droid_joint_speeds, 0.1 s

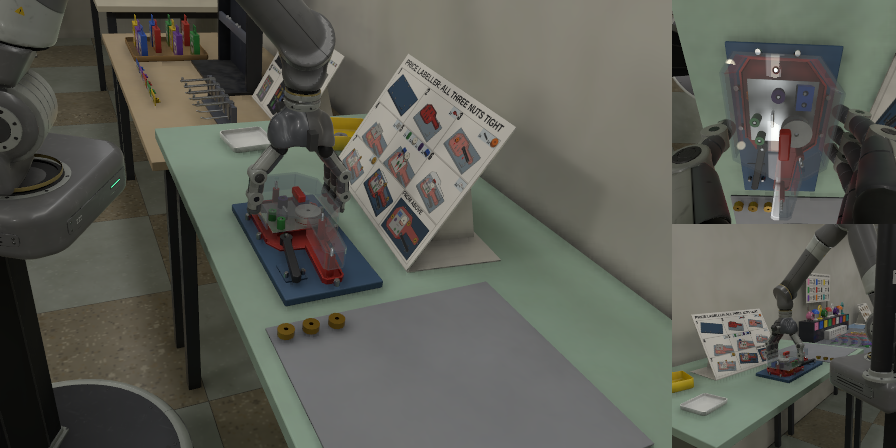R joints -18 15 5 121 -15 51 -19, 468 171 935, 0 0 -100, 87 49 0, 127, tips 0 -79 176, 30 72 179, 0 72 178, -30 72 178. Torso joints 719. Base. Camera 608 -770 1450, -6 86 -51, 99 12 9

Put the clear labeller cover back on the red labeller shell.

[0.01, 0.03, 0.01, 0.01, 0.01, -0.05, -0.02, 0.26, 0.000, 0.000, 0.000, 0.000, 0.000, 0.000, 0.000, 0.000, 0.000, 0.000, 0.000, 0.000, 0.000, 0.000, 0.000, 0.00]
